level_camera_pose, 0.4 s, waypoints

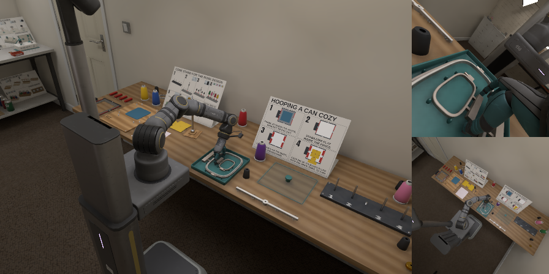R 86 909 1167, 4 100 -3, -61 0 -79, 40, tips 12 2 104, 12 76 105, 5 34 56. Base. Camera 1706, 1 55 84, 100 -2 0
R521727542504600497439500421040t500500500i500500500m500500500 B500500500

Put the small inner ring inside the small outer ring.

R521725542504600497439500421041t501500500i500501500m500502506
